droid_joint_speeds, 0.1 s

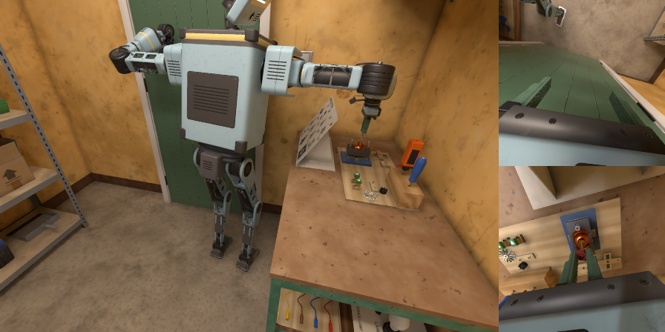R joints 88 106 -89 107 -90 77 -100, 261 -601 178, 0 0 -100, 98 21 0, 17. L joints 106 113 -65 127 -74 113 -148, 191 515 368, 1 0 -100, -26 96 0, 110. Torso joints 500. Base. Camera -931 -560 602, 77 37 -52, 45 -90 1

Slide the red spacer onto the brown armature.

[-0.06, -0.03, -0.08, -0.03, -0.03, -0.13, 0.01, 1.00, 0.00, 0.00, 0.00, 0.00, 0.00, 0.00, 0.00, 0.00, 0.000, 0.000, 0.000, 0.00]
